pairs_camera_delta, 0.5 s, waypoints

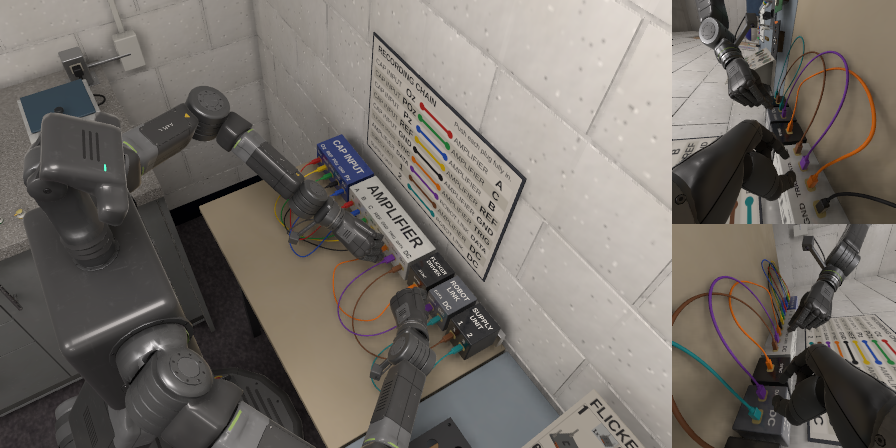R 190 190 1262, 55 5 83, -49 -79 38, 10, tips 14 29 123, 16 63 125, 7 45 63, -11 43 57, -22 42 52. L 101 63 1358, 65 20 74, -46 -67 58, 10, tips 14 -29 124, 16 -64 125, 6 -45 63, -10 -43 57, -22 -42 51. Base. Camera 1209, 0 -60 -80

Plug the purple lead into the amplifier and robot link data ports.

R: position x=-76 y=+25 z=-65 rotation rx=+0.1 ry=-0.1 rz=+0.0 grip=+24 thumb thumb_x=+1 thumb_y=-15 thumb_z=+1 index index_x=-1 index_y=+17 index_z=+1 middle middle_x=-1 middle_y=-1 middle_z=+10 ring ring_x=+0 ring_y=-2 ring_z=+8 little little_x=+0 little_y=-2 little_z=+5 | L: position x=-105 y=-16 z=-35 rotation rx=+0.0 ry=+0.0 rz=+0.1 grip=+24 thumb thumb_x=+0 thumb_y=+15 thumb_z=+0 index index_x=-1 index_y=-17 index_z=+0 middle middle_x=+0 middle_y=+1 middle_z=+10 ring ring_x=+0 ring_y=+2 ring_z=+8 little little_x=+0 little_y=+3 little_z=+7 | base forward=+0 left=+0 turn_left=+0.0
